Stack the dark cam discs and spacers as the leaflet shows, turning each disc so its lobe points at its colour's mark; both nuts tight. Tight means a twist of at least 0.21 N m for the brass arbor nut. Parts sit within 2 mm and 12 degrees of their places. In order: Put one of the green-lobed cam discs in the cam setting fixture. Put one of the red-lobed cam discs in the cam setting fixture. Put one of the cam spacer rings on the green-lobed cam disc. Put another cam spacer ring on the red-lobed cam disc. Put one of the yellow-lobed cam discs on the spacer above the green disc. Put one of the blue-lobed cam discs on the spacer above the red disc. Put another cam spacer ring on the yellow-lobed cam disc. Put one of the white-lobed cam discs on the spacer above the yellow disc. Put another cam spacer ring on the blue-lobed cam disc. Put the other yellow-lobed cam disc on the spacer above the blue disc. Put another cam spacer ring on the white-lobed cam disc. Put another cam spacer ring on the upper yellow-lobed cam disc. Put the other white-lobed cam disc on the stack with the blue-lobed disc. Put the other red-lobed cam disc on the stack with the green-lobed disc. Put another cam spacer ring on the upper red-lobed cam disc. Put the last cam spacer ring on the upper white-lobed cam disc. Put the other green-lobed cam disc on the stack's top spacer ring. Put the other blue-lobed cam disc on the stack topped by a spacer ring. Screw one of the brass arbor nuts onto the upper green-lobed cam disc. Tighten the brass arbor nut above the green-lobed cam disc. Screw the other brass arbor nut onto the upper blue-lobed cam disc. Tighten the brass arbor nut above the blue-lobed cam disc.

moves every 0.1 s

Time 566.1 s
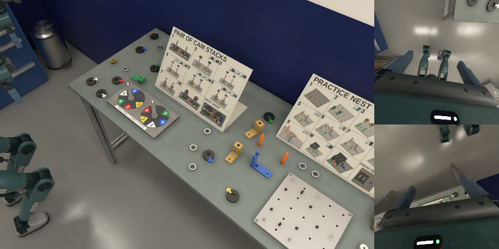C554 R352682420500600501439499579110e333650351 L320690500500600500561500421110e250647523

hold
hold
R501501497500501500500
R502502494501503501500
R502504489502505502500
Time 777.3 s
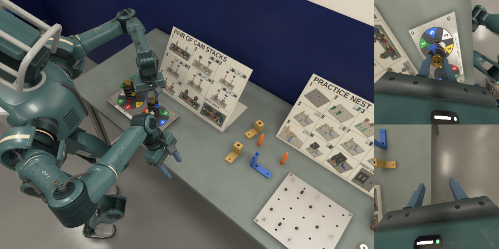C554 R491720364539590478451500413060e437656311 L464729450500600500402500481027e438681519

L500500500500557501500
L500500500499557501500
L500500500500558501500
L500500500500558501500e500501501
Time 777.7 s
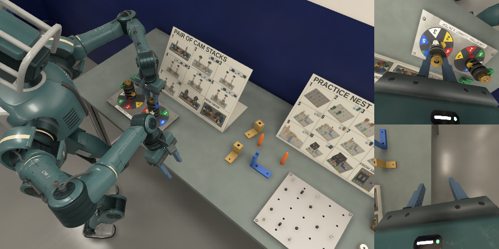C554 R491720364539590478451500413060e437656311 L464729450500600500419500559027e438683519

L500500500500557501500
L500500500500557501500
L500500500500557501500
L500500500500558501500e500503501
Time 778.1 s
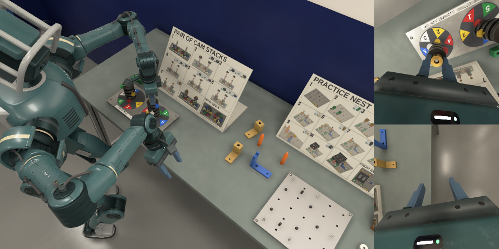C554 R491720364539590478451500413060e437656311 L464729450500600500488500599027e438684519

L500500500500558501500
L500500500500557501500
L500500500500555501500e500502501
L500500500500548501500
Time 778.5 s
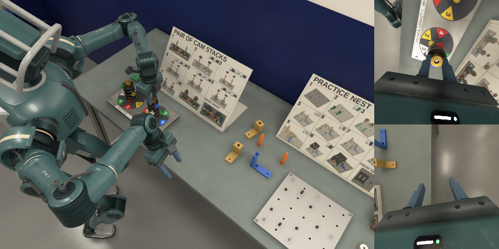C554 R491720364539590478451500413060e437656311 L464729450500600500564500577027e438685519

L500500500500538501500
L500500500500522501500
hold
hold
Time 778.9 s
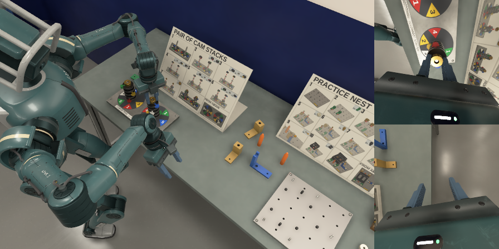C554 R491720364539590478451500413060e437656311 L464729450500600500587500549027e438685519

hold
L500500500500486501512
L500500500500471500500
L500500500500457500500e500496499
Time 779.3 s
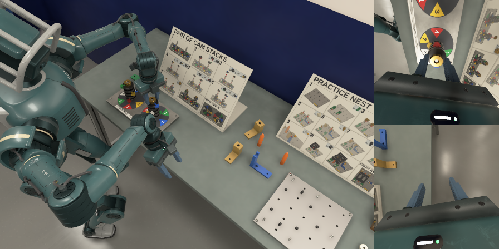C554 R491720364539590478451500413060e437656311 L464729450500600500576500565039e438685519

L500500500500449500500
L500500500500444500500
L500499500500443500500e500495499
L500500500500443500500
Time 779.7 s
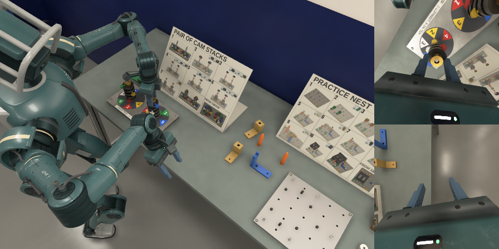C554 R491720364539590478451500413060e437656311 L464729450500600500509500600039e438684519

L500500500500443500500
L500500500500442500500
L500500500500442500500e500495499
L500500500501443500500
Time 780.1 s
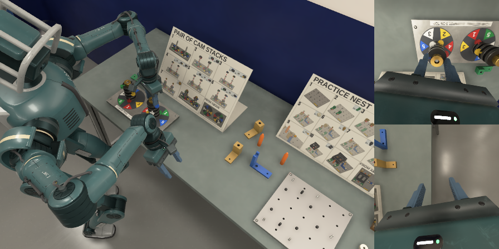C554 R491720364539590478451500413060e437656311 L464729450500600500433500574039e438683519

L500500500501443500500
L500500500500443500500
L500500500500443500500e499496501
L499500500500443500500
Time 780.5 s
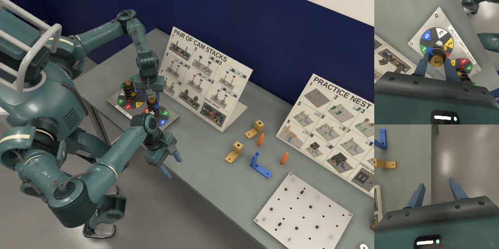C554 R491720364539590478451500413060e437656311 L464729450500600500400500501039e438681519

L500500500500443500500
L500500500500443500500e499494500
L500500500500442500500
L500500500501442500500
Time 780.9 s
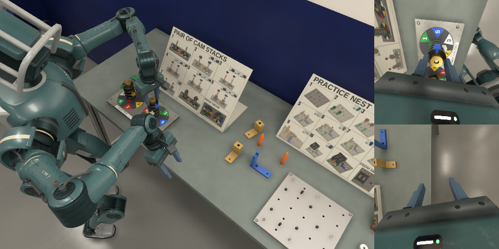C554 R491720364539590478451500413060e437656311 L464729450500600500431500427039e438679520

L500500500500443500500
L500500500500443500500
L500500500500443500500e499494500
L500500500500443500500
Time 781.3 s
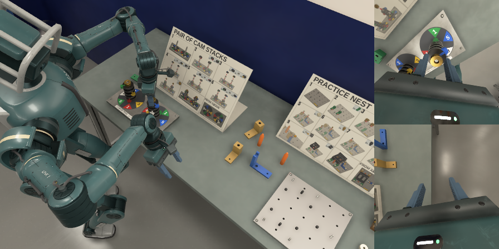C554 R491720364539590478451500413060e437656311 L464729450500600500507500400039e437678519

L500500500500443500500
L500500501501443500500
L500500500501443500500e499492500
L500500500500443500500
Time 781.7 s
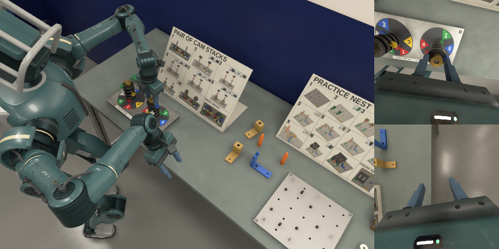C554 R491720364539590478451500413060e437656311 L464729450499600500578501437039e437676519

L500500500500444499500
L500500500500451500500
L500500500500462500480
L500500500500479500500
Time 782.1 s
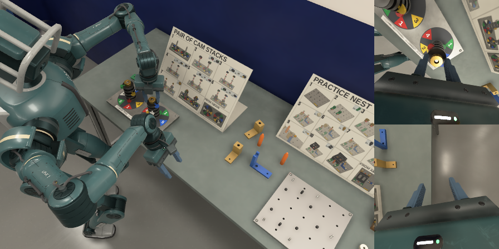C554 R491720364539590478451500413060e437656311 L464729450499600500600501502038e437674519

hold
L500500500500499500500
hold
hold
L500500500500514500500
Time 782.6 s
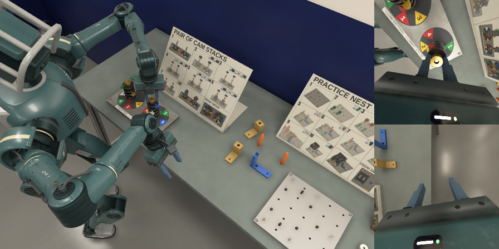C554 R491720364539590478451500413060e437656311 L464729450499600500600501508029e437674519

L500500500500529500500
L500500500500543500500e500502501
L500500500500552500500
L500500500500556500500
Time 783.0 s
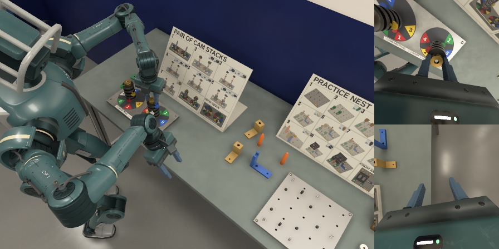C554 R491720364539590478451500413060e437656311 L464729450500600500589500454029e437676519

L500500500499557500500e500502500
L500500500499558500500
L500500500500558500500
L500500500500557501500
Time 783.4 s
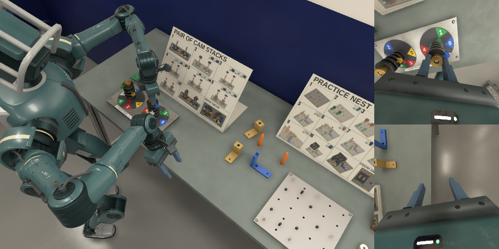C554 R491720364539590478451500413060e437656311 L464729450500600500526500404029e437677520

L500500500500557501500
L500500500499557500500e500503500
L500500500499557500500
L500500500499558501500
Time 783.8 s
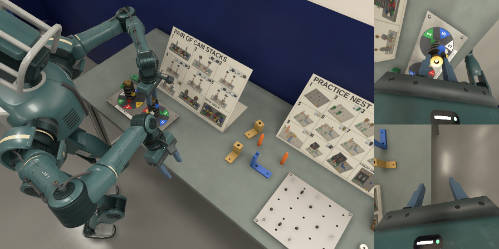C554 R491720364539590478451500413060e437656311 L464729450500600500448500415029e437679520

L500500500500558501500
L500500500500557501500e500501501
L500500500499557500500
L500500500499557501500
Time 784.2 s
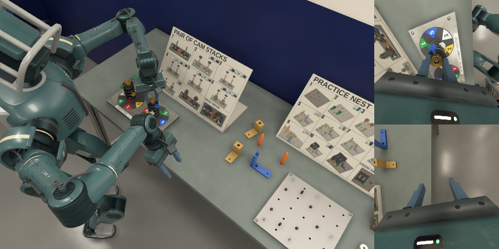C554 R491720364539590478451500413060e437656311 L464729450500600500402500481029e438680519

L500500500500557501500
L500500500500557501500
L500500500500558501500e500502501
L500500500500558501500
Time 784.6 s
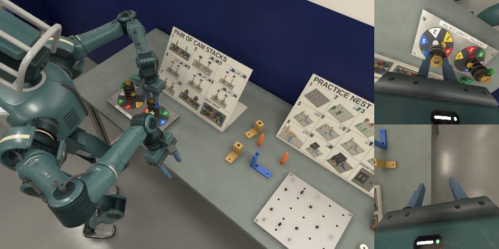C554 R491720364539590478451500413060e437656311 L464729450500600500419500559029e438683519

L500500500500557501500
L500500500500557501500
L500500500500558501500e501502499
L500500500500558500500
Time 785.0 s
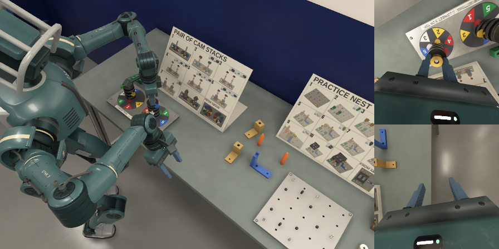C554 R491720364539590478451500413060e437656311 L464729450500600500489500599029e438684519

L500500500500557500500
L500500500500557500500
L500500500500556500500e500501500
L500500500500548500500
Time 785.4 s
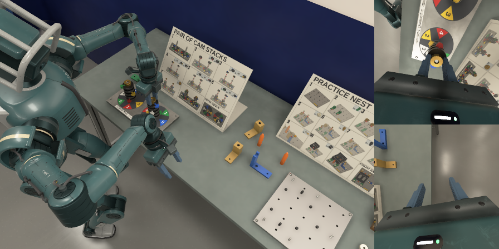C554 R491720364539590478451500413060e437656311 L464729450500600500565500576029e438685519

L500500500500538501500
L500500500500522501500
hold
hold
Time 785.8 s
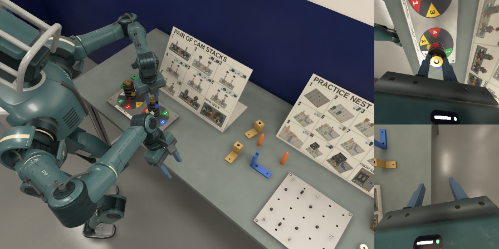C554 R491720364539590478451500413060e437656311 L464729450500600500587500549029e438686519

hold
L500500500500486500510
L500500500500471500500
L500500500500457500500e499495501
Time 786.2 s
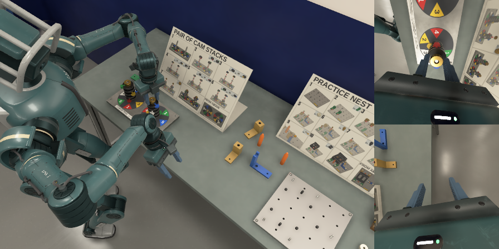C554 R491720364539590478451500413060e437656311 L464729450500600500576500565039e438686519

L500500500500448500500
L500499500500444500500
L500499500500443500500
L500500500500443500500
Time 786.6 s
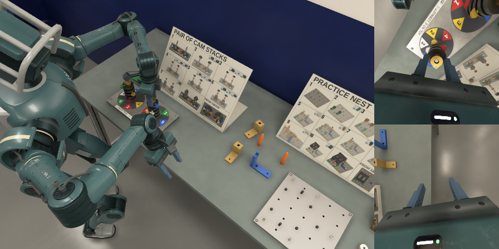C554 R491720364539590478451500413060e437657311 L464729450500600500509500600039e438684519

L500500500500442500500e500496499
L500500500500443500500
L500500500501443500500
L500500500501443500500e500496500
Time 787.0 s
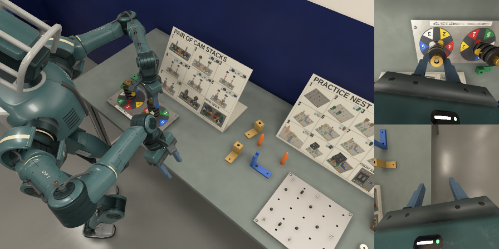C554 R491720364539590478451500413060e437656311 L464729450499600500433500574039e438683519

L500500500501443500500
L500500500500443499500
L500501500500443500500e499494500
L500500500500442500500
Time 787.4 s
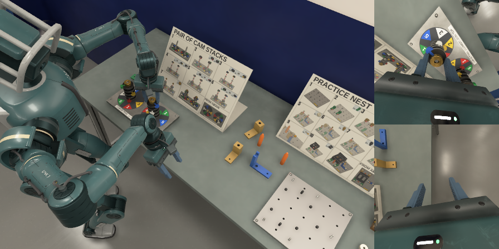C554 R491720364539590478451500413060e437656311 L464729450500600500400500502039e438681519

L500499500500442500500
L499500500500443500500
L500500500500443500500
L500500500501443500500
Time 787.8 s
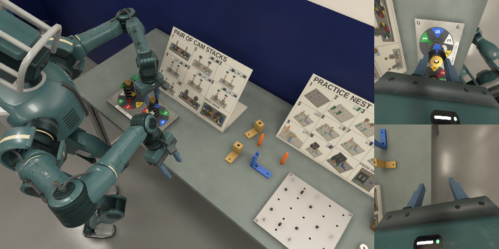C554 R491720364539590478451500413060e437656311 L464729450500600500431500427039e438680520

L500500500501443500500e500494499
L500500500500443500500
L500500500500442500500
L500500500500442500500e499494500
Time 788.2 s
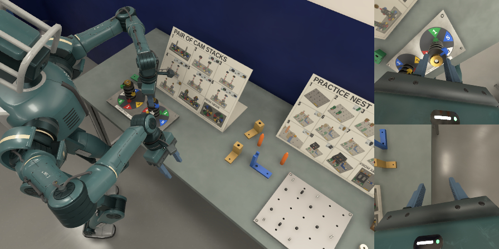C554 R491720364539590478451500413060e437656311 L464729450499600500507500400039e437678519

L500500500500443500500
L500500500500443499500
L500500500500443500500
L500500500500443500500
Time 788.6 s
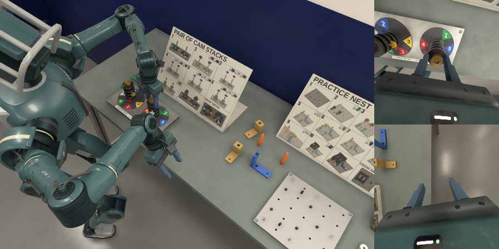C554 R491720364539590478451500413060e437656311 L464729450500600500578500437039e437677520

L500500500500444500500e499493499
L500500500501452500500
L500499500501463500480
L500500500500479500500
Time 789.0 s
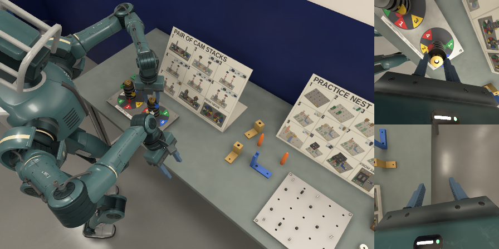C554 R491720364539590478451500413060e437656311 L464729450499600500600501501033e437674519

hold
L500500500500499500500
hold
hold
L500500500500513500500
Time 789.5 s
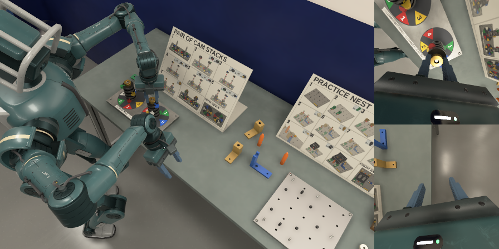C554 R491720364539590478451500413060e437656311 L464729450499600500600501508028e437674519

L500500500500529500500
L500500500500543500500
L500500500499552500500e500503501
L500500500499556500500
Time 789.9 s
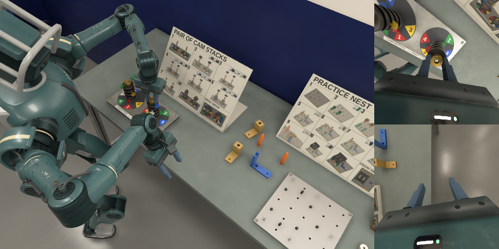C554 R491720364539590478451500413060e437656311 L464729450500600500589501454028e437676519

L500501500499557500500
L500500500500557500500
L500500500499557500500e500503500
L500500500499558500500
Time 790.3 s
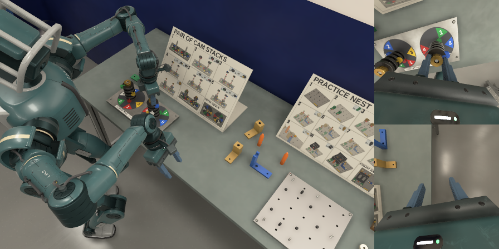C554 R491720364539590478451500413060e437656311 L464729450500600500527500404028e437678519

L500500500500558500500
L500500500500557500500
L500500500499557501500e500504501
L500500500499557501500
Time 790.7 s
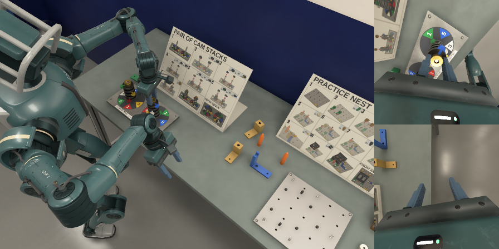C554 R491720364539590478451500413060e437656311 L464729450500600500448500415028e438680520

L500500500500557501500
L500501500500558500500e500501500
L500501499499558500500
L500501499499557501500
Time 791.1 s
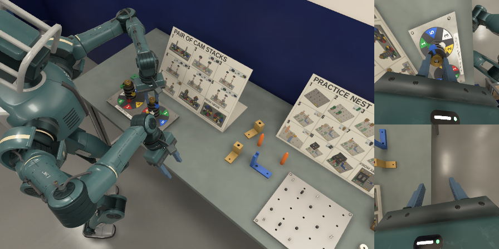C554 R491720364539590478451500413060e437656311 L464729450500600500402500481028e438681520

L500500500500557501500
L500500500500557500500
L500500500500558500500e501501498
L500500499500557501500
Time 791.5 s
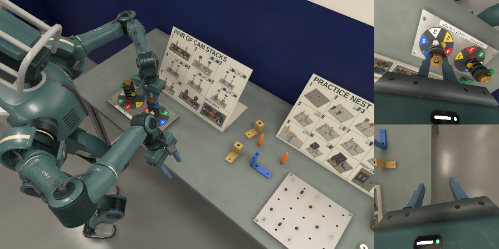C554 R491720364539590478451500413060e437656311 L464729450500600500419500559028e438683519

L500500499500557501500
L500500500500557500500
L500500500500558500500e500501500
L500500500500558500500
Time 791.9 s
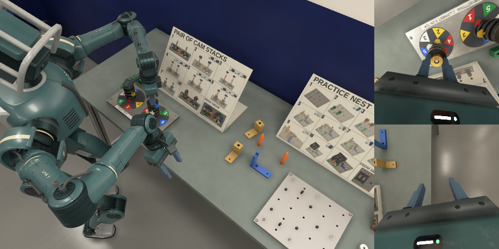C554 R491720364539590478451500413060e437657311 L464729450500600500488500599028e438684519

L500500500500557500500
L500500500499557500500
L500500500499556501500e500501500
L500500500500548501500
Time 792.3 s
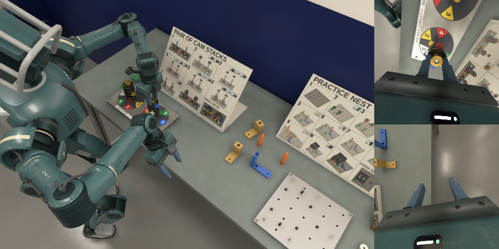C554 R491720364539590478451500413060e437656311 L464729450500600500564500576028e438685519

L500500500500538501500
L500500500500522500500
hold
hold
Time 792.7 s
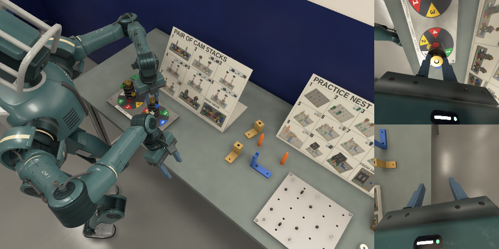C554 R491720364539590478451500413060e437656311 L464729450500600500587500549028e438685519

hold
L500500500500485500511
L500500500500470500500
L500500500500455500500
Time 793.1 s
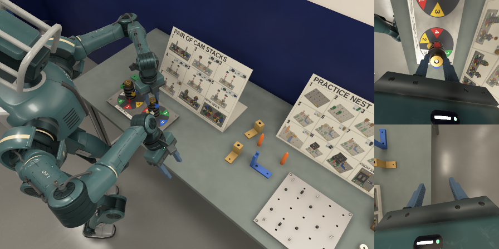C554 R491720364539590478451500413060e437656311 L464729450500600500575500566039e438685519

L500500500500446500500e499495501
L500500500500441500500
L500500500500440500500
L500500500500440500500
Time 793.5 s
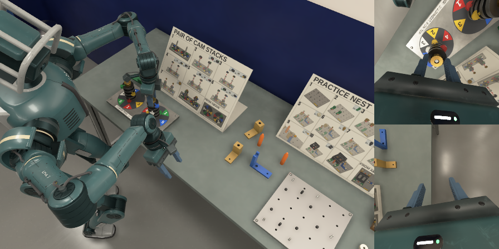C554 R491720364539590478451500413060e437657311 L464729450499600500504500600039e438684519

L500500500501440500500
L500500500501440500500e500495500
L500500500500441500500
L500500500500441499500
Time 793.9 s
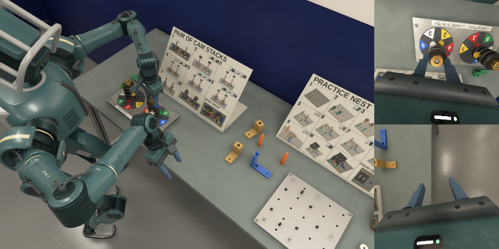C554 R491720364539590478451500413060e437656311 L464729450499600500427500568039e438683519

L500501500501440500500e500497500
L500500500501440500500
L500500500500440500500
L499500500500440500500e499494500
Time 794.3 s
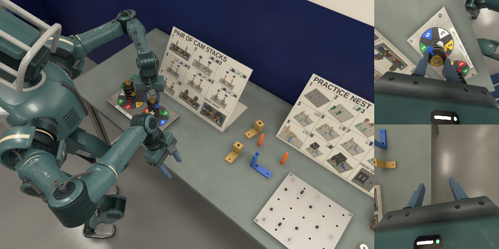C554 R491720364539590478451500413060e437656311 L464730450500600500401500489039e438682519

L500500500500440500500
L500499500500440500500
L500500500500442500500
L500500500501450500500
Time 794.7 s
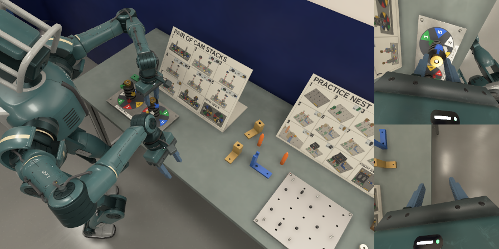C554 R491720364539590478451500413060e437656311 L464729450500600500443500418039e438680520

L500500500501461500479e500495499
L500500500500478500500
hold
L500500500500499500500
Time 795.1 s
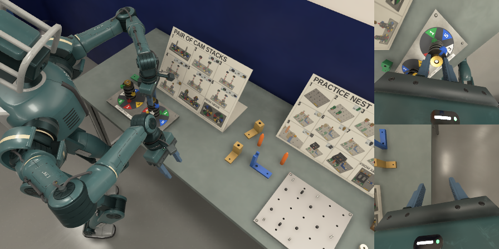C554 R491720364539590478451500413060e437656311 L464729450500600500476500403029e437679519

hold
hold
L500500500500514500500
L500500500500529500500
L500500500499542500500
